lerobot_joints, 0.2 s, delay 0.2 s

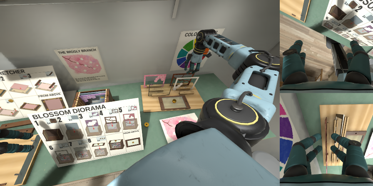R joints 76 91 -79 66 -89 88 8, 362 -662 962, 0 1 -100, -84 54 1, 23, tips 19 -20 131, 19 19 131, -19 19 131, -19 -20 131. L joints 102 64 -72 128 -67 109 -21, 338 215 1125, 0 0 -100, 0 -100 0, 112, tips 19 66 131, 19 -66 131, -19 -66 131, -19 66 131. Torso joints 707. Base. Head -36 51. Camera 114 -47 1402, 51 -37 -78, -59 -80 0
{"right_j1.pos": 76.1, "right_j2.pos": 90.5, "right_j3.pos": -78.6, "right_j4.pos": 66.1, "right_j5.pos": -88.7, "right_j6.pos": 87.9, "right_j7.pos": 8.1, "right_grip.pos": 21, "right_thumb_x.pos": 18.6, "right_thumb_y.pos": -19.9, "right_thumb_z.pos": 130.7, "right_index_x.pos": 18.6, "right_index_y.pos": 19.3, "right_index_z.pos": 130.9, "right_middle_x.pos": -18.6, "right_middle_y.pos": 19.1, "right_middle_z.pos": 130.8, "right_ring_x.pos": -18.6, "right_ring_y.pos": -19.6, "right_ring_z.pos": 131.2, "left_j1.pos": 102.4, "left_j2.pos": 64.3, "left_j3.pos": -71.7, "left_j4.pos": 127.9, "left_j5.pos": -66.6, "left_j6.pos": 109.2, "left_j7.pos": -21.5, "left_grip.pos": 100, "left_thumb_x.pos": 18.6, "left_thumb_y.pos": 66.1, "left_thumb_z.pos": 131.0, "left_index_x.pos": 18.6, "left_index_y.pos": -66.1, "left_index_z.pos": 131.0, "left_middle_x.pos": -18.6, "left_middle_y.pos": -66.1, "left_middle_z.pos": 131.0, "left_ring_x.pos": -18.6, "left_ring_y.pos": 66.1, "left_ring_z.pos": 131.0, "t1.pos": 707.4, "forward.pos": 0.0, "left.pos": 0.0, "turn_left.pos": 0.0, "pan.pos": -36.4, "tilt.pos": 50.7}

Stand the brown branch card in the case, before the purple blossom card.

{"right_j1.pos": 75.8, "right_j2.pos": 90.6, "right_j3.pos": -78.8, "right_j4.pos": 66.6, "right_j5.pos": -88.7, "right_j6.pos": 87.3, "right_j7.pos": 8.5, "right_grip.pos": 21, "right_thumb_x.pos": 18.6, "right_thumb_y.pos": -20.0, "right_thumb_z.pos": 130.7, "right_index_x.pos": 18.6, "right_index_y.pos": 19.4, "right_index_z.pos": 130.8, "right_middle_x.pos": -18.6, "right_middle_y.pos": 19.2, "right_middle_z.pos": 130.8, "right_ring_x.pos": -18.6, "right_ring_y.pos": -19.2, "right_ring_z.pos": 131.1, "left_j1.pos": 102.4, "left_j2.pos": 64.2, "left_j3.pos": -71.8, "left_j4.pos": 127.9, "left_j5.pos": -66.6, "left_j6.pos": 109.2, "left_j7.pos": -21.4, "left_grip.pos": 100, "left_thumb_x.pos": 18.6, "left_thumb_y.pos": 66.1, "left_thumb_z.pos": 131.0, "left_index_x.pos": 18.6, "left_index_y.pos": -66.1, "left_index_z.pos": 131.0, "left_middle_x.pos": -18.6, "left_middle_y.pos": -66.1, "left_middle_z.pos": 131.0, "left_ring_x.pos": -18.6, "left_ring_y.pos": 66.2, "left_ring_z.pos": 131.0, "t1.pos": 707.4, "forward.pos": 0.0, "left.pos": -0.1, "turn_left.pos": 0.0, "pan.pos": -36.4, "tilt.pos": 50.7}
